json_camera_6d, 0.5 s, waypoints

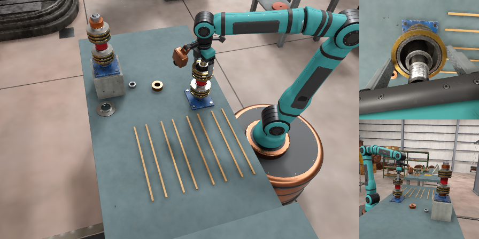R 107 -246 1331, 4 59 81, 54 67 -51, 99. Camera 1111, 4 -62 -79
{"arm": {"position": [0.107, -0.246, 1.331], "rotation": [0.841, -0.453, 0.294, 0.539, 0.667, -0.514], "gripper": 0.099}}

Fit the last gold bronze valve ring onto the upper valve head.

{"arm": {"position": [0.108, -0.245, 1.331], "rotation": [0.842, -0.449, 0.297, 0.538, 0.671, -0.511], "gripper": 0.110}}
